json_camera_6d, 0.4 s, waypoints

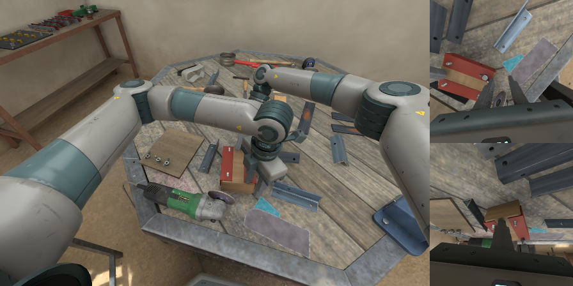R 90 12 701, -32 90 30, 81 43 -40, 0. L 118 131 574, 0 67 74, 41 68 -61, 40. Base. Head 11 47. Camera 599, 0 -68 -73
{"right": {"position": [0.090, 0.012, 0.701], "rotation": [0.489, -0.115, 0.864, 0.810, 0.428, -0.401], "gripper": 0.000}, "left": {"position": [0.118, 0.131, 0.574], "rotation": [0.913, -0.305, 0.271, 0.408, 0.675, -0.615], "gripper": 0.040}, "base": [0.000, 0.000, 0.000], "head": [0.199, 0.821]}

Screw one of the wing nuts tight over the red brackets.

{"right": {"position": [0.090, 0.018, 0.707], "rotation": [0.494, -0.121, 0.861, 0.809, 0.427, -0.404], "gripper": 0.000}, "left": {"position": [0.107, 0.128, 0.578], "rotation": [0.912, -0.302, 0.276, 0.409, 0.672, -0.617], "gripper": 0.040}, "base": [0.000, 0.000, 0.000], "head": [0.197, 0.821]}
